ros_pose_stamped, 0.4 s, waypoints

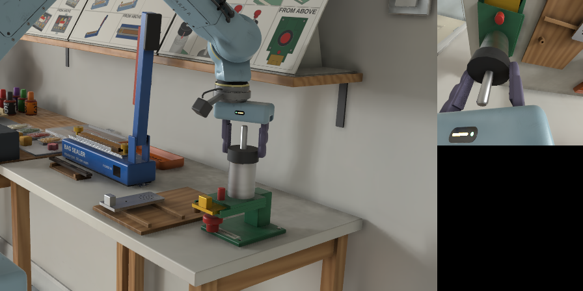R 627 -11 166, 1 0 -100, -43 90 -1, 58. Base. Camera -140 -811 425, 66 72 -23, 74 -67 5
pose: {position: {x: 0.6271, y: -0.0108, z: 0.1657}, orientation: {x: -0.219, y: 0.976, z: -0.002, w: 0.006}}
gripper: {position: 0.0577}
base: {forward: 0.0000, left: 0.0000, turn_left: 0.000}

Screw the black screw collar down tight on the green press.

pose: {position: {x: 0.6505, y: -0.0123, z: 0.1645}, orientation: {x: 0.211, y: 0.978, z: 0.001, w: 0.002}}
gripper: {position: 0.0518}
base: {forward: 0.0000, left: 0.0002, turn_left: 0.000}
